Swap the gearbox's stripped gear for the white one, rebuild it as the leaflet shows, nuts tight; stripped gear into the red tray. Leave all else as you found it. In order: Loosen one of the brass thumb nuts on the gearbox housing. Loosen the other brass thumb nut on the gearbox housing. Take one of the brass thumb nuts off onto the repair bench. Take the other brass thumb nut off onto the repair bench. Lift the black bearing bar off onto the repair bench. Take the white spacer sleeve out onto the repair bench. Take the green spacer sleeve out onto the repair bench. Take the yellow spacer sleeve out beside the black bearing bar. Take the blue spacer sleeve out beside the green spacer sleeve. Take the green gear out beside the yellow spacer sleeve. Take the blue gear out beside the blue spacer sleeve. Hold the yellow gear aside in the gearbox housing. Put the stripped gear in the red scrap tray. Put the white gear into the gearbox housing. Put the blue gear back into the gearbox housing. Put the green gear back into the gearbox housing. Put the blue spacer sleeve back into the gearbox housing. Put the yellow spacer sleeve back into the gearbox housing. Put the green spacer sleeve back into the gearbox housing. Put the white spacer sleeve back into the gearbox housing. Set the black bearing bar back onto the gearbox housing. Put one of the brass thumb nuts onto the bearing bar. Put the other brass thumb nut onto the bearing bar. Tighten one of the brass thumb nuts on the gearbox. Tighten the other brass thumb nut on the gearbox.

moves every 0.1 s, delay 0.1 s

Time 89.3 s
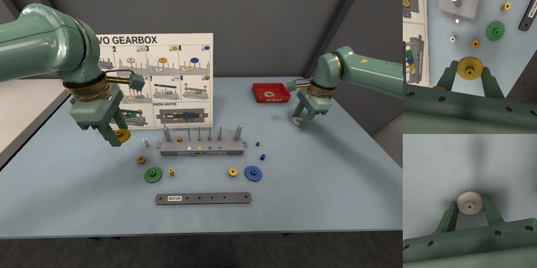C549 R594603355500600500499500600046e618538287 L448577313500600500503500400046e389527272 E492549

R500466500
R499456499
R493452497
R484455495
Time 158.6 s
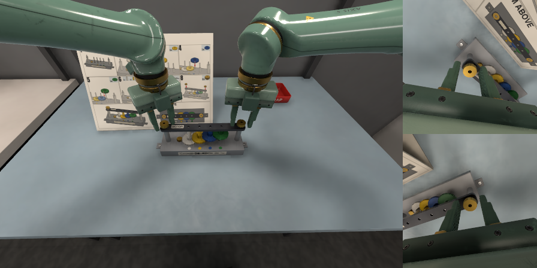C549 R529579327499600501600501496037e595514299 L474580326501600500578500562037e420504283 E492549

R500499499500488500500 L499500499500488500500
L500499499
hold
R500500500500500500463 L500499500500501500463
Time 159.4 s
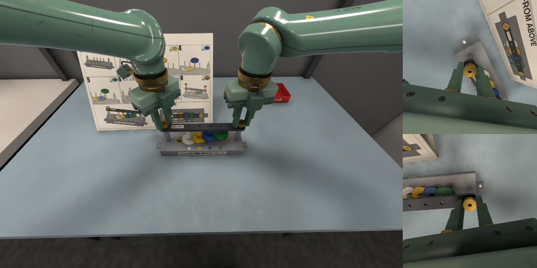C549 R529579327500600500599500516023e595513299 L474580326501600500565500576024e420504283 E492549

R500500499500523500500 L500500499500523500500
R500500499500544500500 L500500499500544500500
R500500499500554500500 L500500499500554500500
R500500499500556500500 L500500499500555500500
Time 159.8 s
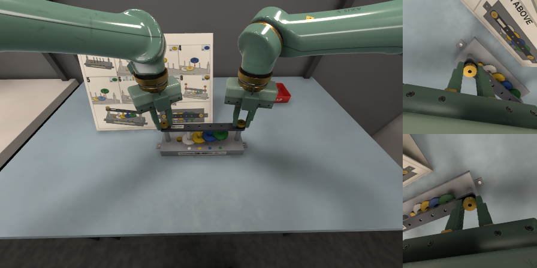C549 R529579327499600500596501473023e595514299 L474580326500600500591500542024e418508284 E492549

R500500499500556500500e499502501 L500500499500556499500
R500500499500555500500 L500500499500556499500
R500500499500556500500 L500500499500556500500
R500500499500556500500 L500499499500556500500
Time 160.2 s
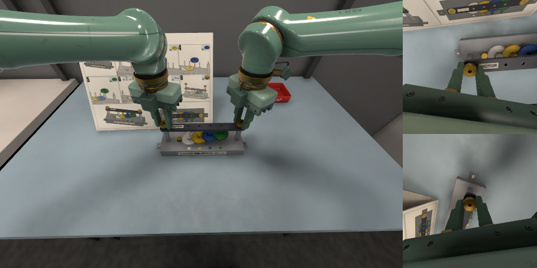C549 R529579327499600501545501411023e596515299 L474580326500600500592500462024e415516286 E492549

R500500499500556500500 L500499499500556500500
R500500499500555500500 L500499499500555499500
R500500499500556500500 L500499499500555500500
R499500499500556500500 L500499499500556500500
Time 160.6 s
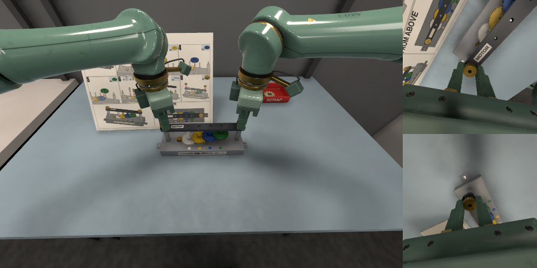C549 R529579327499600501465501406023e597518300 L474580326500600500534500406024e413525287 E492549

R500500499500555500500 L500499499499556500500
R499500499499555500500 L500499499499556500500
R500500499499556500500 L500499499500556500500
R500500499500556500500 L500499499500555500500
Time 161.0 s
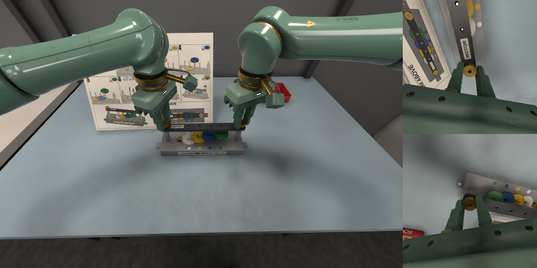C549 R529579327500600501412500453023e597521300 L473580326500600500463500407024e413533288 E492549

R500500499500556500500 L500499500500555500500e504522501
R499500500500556500500 L500499500500556500500
R500500500500556500500 L500499500500555500500
R500500500500555500500 L500499500500555500500
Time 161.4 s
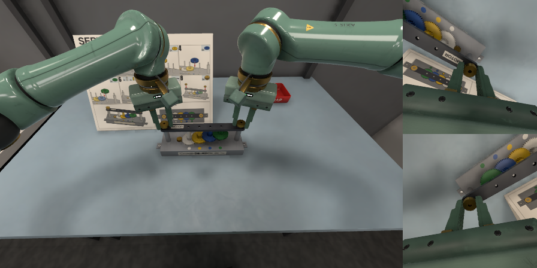C549 R529579327499600500410499543023e597524301 L473580326500600500403500474024e414543289 E492549

R500500499500555500500 L500499500500556499500e504513501
R500500499500556500500e500505501 L500499500500556499500e502506500
R500500499500556500500 L500499500500555500500e501501500
R500500499500555500500 L500499500500555500500e500499500
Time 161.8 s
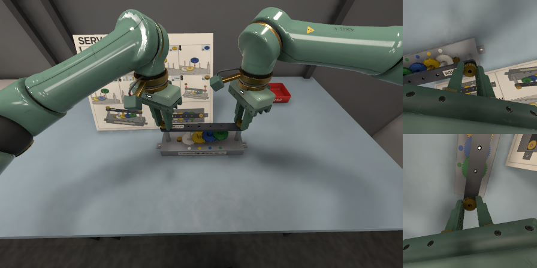C549 R529579327499600501471499596023e597527302 L473581326500600499416500554024e416548289 E492549

R500500499500556500500 L500499500500555500500e499498500
R500500499500552500500 L500499500500552500500
R500500499500533500500 L500499500500533500500
hold
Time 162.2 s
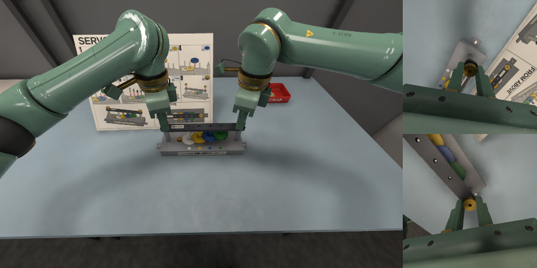C549 R529579327499600501545500589023e597531302 L473581326500600500477500597024e416548289 E492549

hold
hold
R500500499500500500514 L501499500500499500513
hold
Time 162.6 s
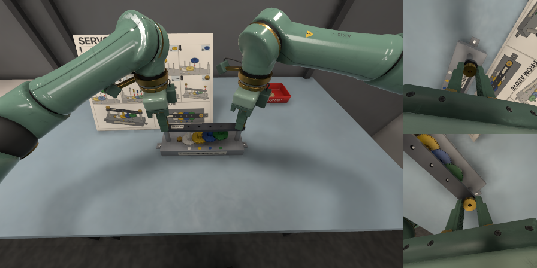C549 R529579327499600501549500587023e597531302 L473581326500600500481500598026e417549289 E492549

hold
hold
R500499500500487500500 L500499499500488500500
R500499500500465500500 L500499499500466500500
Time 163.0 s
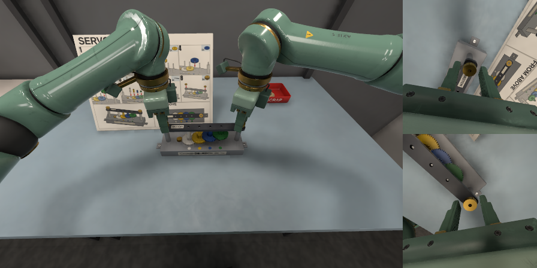C549 R529580327499600501547500588037e597531302 L473580326500600500478500598037e417549289 E492549

R500499499500450500500 L500499499500450500500
R500499499500445500500 L500499499500445500500
R500499500500444500500 L500499499500444500500
R500499500500445500500 L500499499500445500500
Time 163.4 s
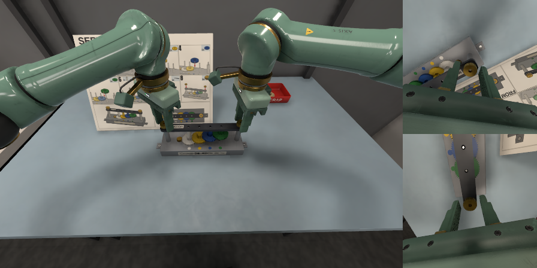C549 R529580327500600500477500597037e597528302 L473580326500600499419500559037e415542289 E492549

R500499499500444501500 L500499499500444500500
R500499499500444501500 L500499499500444500500
R500499499501444500500 L500499500500444500500
R500499499501445500500 L499499500500445500500
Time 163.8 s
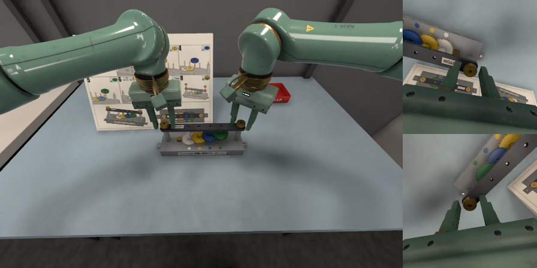C549 R529580327499600500413499549037e597525301 L474580326500600499402500480037e413533289 E492549

R500499500500445500500 L499499499501445500500
R500499500500445500500 L500499499501445500500
R500499499500444500500 L500499499500444500500
R500499499500444500500 L500499499499444500500
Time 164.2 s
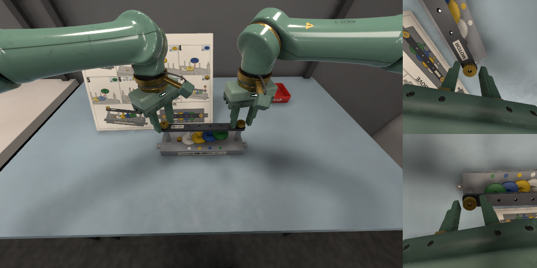C549 R529579327500600500402500479037e597522301 L473580326500600500440500420037e413525287 E492549

R500499499500444501500 L500499499500445500500
R500499500500444501500 L500499500500445500500
R500500499500445500500 L501499499500445500500
R500499499501445500500e498490498 L501499499500445500500
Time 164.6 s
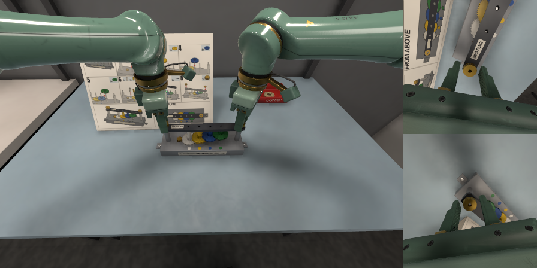C549 R529579327499600500459500409037e597519300 L474580326501600500528500404037e415516286 E492549

R500499499500444500500 L500499499500444500500
R500499500500444500500 L500499499500444500500
R500499500500445500500 L500499500500445500500
R501499499500445500500 L499499500500445500500
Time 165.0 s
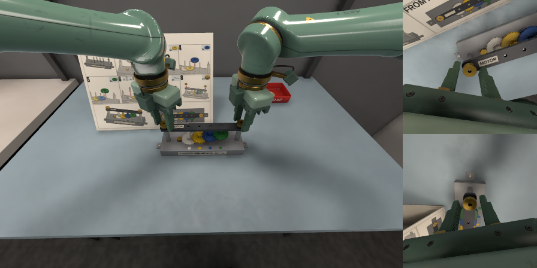C549 R529579327500600501539501408037e596516300 L474580326501600500590499456037e418508284 E492549

R500499499500445500500 L499499499500445500500e504493498
R500500499500444500500 L500499499500445500500e501499500
R500500500500444500500 L500499499500445500500e498503501
R500499500500444500500 L500499500500444500500e500500500
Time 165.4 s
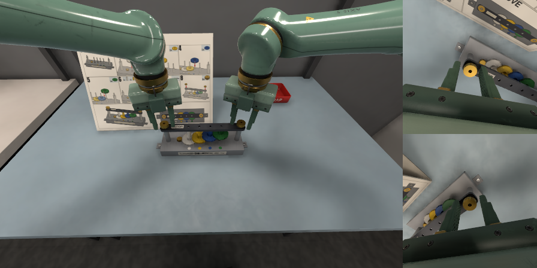C549 R529579327500600501594501467037e596514299 L474580326501600500593499536037e420504283 E492549

R500499500500457500500 L500500500500457500500e500500500
R500499499500479500500 L500499499500479500500
hold
hold
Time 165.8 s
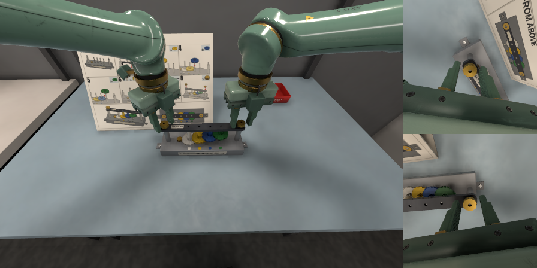C549 R529580327499600501599500516037e595513299 L474580326501600500565500576037e420504283 E492549

R500499499500500500463 L500499500500500500463
hold
hold
L500500499
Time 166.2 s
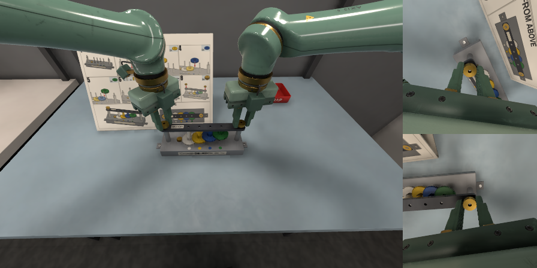C549 R529579327499600501599500516024e595513299 L474580326501600500565500576024e420504283 E492549

R500499500500504500500 L500500499500504500500
R500499500500523500500 L500500499500523500500
R500499500500544500500 L500500499500544500500
R500499500500554500500 L500500499500554500500
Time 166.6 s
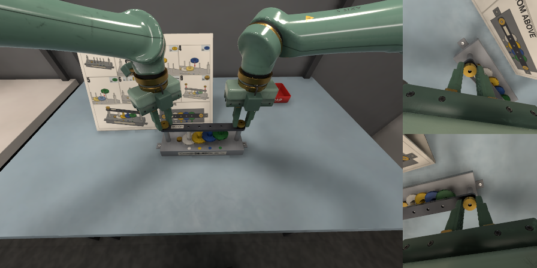C549 R529579327499600501600501493024e595513299 L474580326500600500580500560023e419506283 E492549

R500499500500556500500 L500500499500556500500
R500499499500556500500 L500500498500556499500
R500499499500556500500 L500500498499556499500
R500499499500556500500 L500500498499556500500
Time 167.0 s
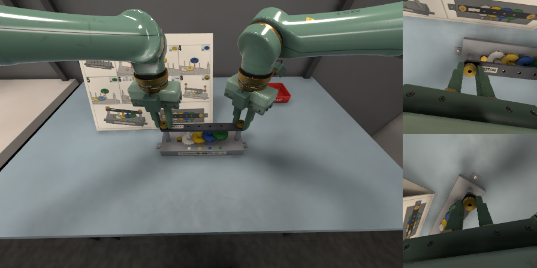C549 R529579327499600501570501429024e596515299 L474580326500600500600500492023e415514285 E492549

R500499499500556500500 L500500499500556500500
R500499499500556500500 L500500499500556499500
R500499499500555500500 L500500499500555499500
R500500499500556500500e499502501 L499500499500556500500
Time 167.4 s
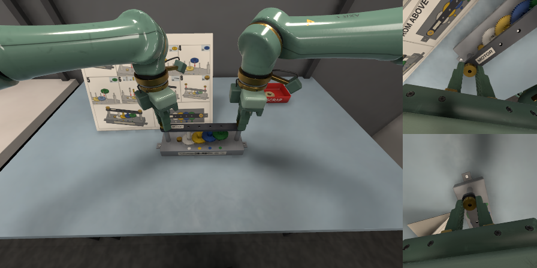C549 R529579327499600501485501401024e596518300 L474580326500600500553500415023e413523287 E492549

R500500499500556500500 L499500499500556500500
R500500499500555500500 L499500499500555500500
R500500499500555500500 L499500499500555500500
R500500499499556500500 L499499499500556500500
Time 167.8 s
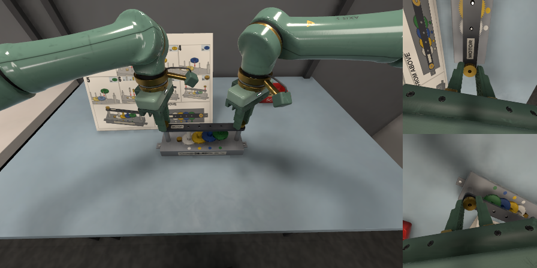C549 R529579327499600501417500444024e597519300 L473580326500600500473500404023e413531288 E492549

R500500499499556500500 L499499500500556500500
R500500499500556500500 L500499500500556500500
R500500499500555500500 L500499500500555500500
R500500499500555500500 L500499500500555500500
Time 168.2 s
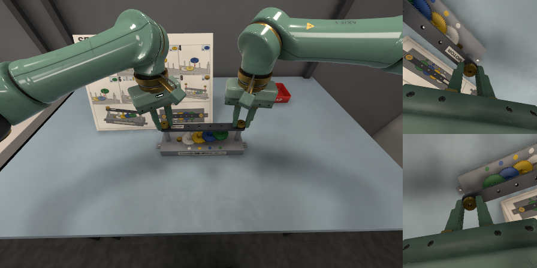C549 R529579327499600501401499514024e597522301 L473580326500600499416500446023e414539289 E492549

R499500499500556500500 L500499500500556500500e506522501
R499500499500556500500 L500499500500556499500e505517500
R500500499500556500500 L500499500500556499500e502508500
R500500500500556500500 L500499500501557499500e501502500
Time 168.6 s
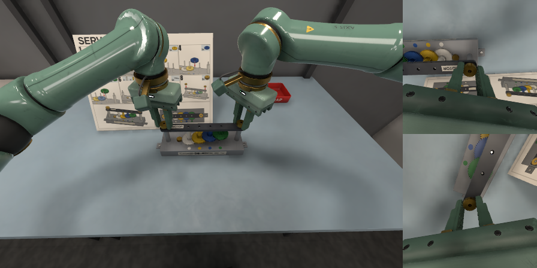C549 R529580327499600501450499587024e597526302 L473580326500600499406501534024e416547289 E492549

R500500500500557500500 L500500500501557500500e500499500
R500500499500558500500 L500500500500556500500e500498500
R500500499500554500500 L500500499500554500500
R500500499499534500500 L500500499500534500500
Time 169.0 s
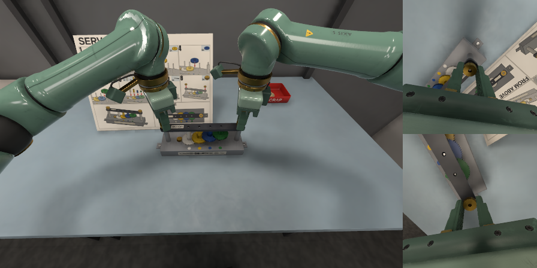C549 R529580327499600501530499595024e597530302 L473580326500600499461501592024e416547289 E492549

hold
R500500499500503500500 L500499500500503500500
L500499500500502500500
hold
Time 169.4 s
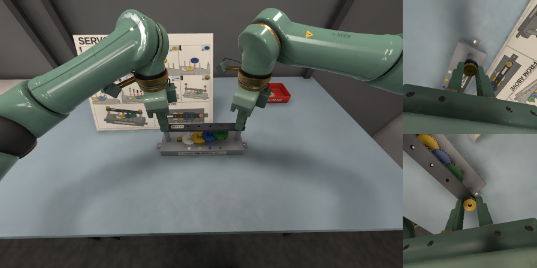C549 R529580327499600501549500587024e597531302 L473580326500600499479501598024e416549289 E492549

R500500499500500500526 L500499500500501500526
hold
hold
hold
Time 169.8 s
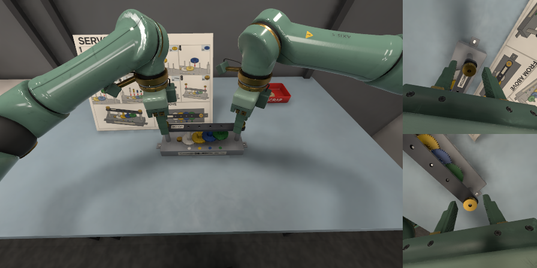C549 R529580327499600501549500587050e597532302 L473580326500600499480501598050e416549289 E492549

R500497500 L500498499
R500488500 L500489499
R501477499500500500540 L499478498500500500540
R507466496500500500540 L494466496500500500540
